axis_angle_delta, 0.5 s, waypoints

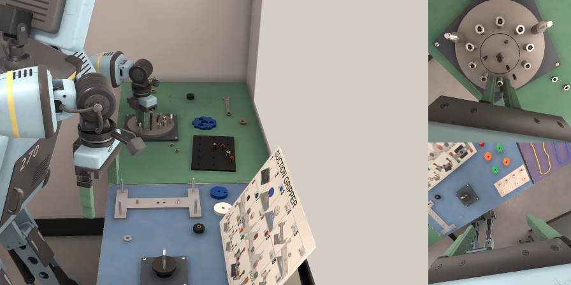R 436 -345 390, 0 0 -100, 0 -100 0, 110. L 195 565 43, 0 1 -100, 86 -51 0, 18. Base. Camera 833 -1208 1047, -18 85 -50, 97 23 4

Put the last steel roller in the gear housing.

right position: 0.0 0.0 0.0
left position: 3.0 -0.7 6.3; gripper: 2.1
base: 0.0 0.0 0.0
